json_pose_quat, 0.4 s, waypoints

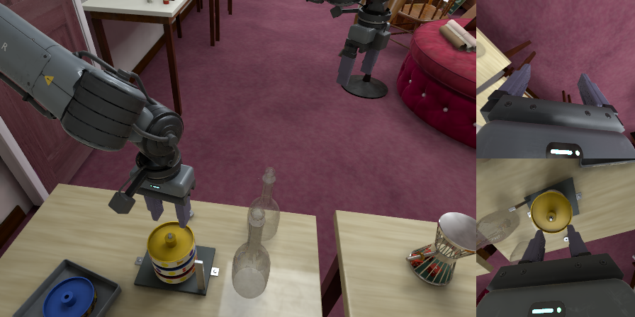R 473 -195 156, 1 0 -100, -83 -56 -1, 45. L 461 361 274, 0 0 -100, 0 100 0, 94. Base. Camera 811 -326 627, -55 48 -68, 63 77 3
{"right": {"position": [0.473, -0.195, 0.156], "rotation": [0.002, -0.883, 0.470, -0.002], "gripper": 0.045}, "left": {"position": [0.461, 0.361, 0.274], "rotation": [0.000, 0.000, 1.000, -0.001], "gripper": 0.094}, "base": [0.000, 0.000, 0.000]}

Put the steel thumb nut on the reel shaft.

{"right": {"position": [0.392, -0.116, 0.046], "rotation": [0.002, -0.883, 0.470, 0.000]}, "left": {"position": [0.461, 0.362, 0.274], "rotation": [0.000, 0.000, 1.000, 0.000]}}
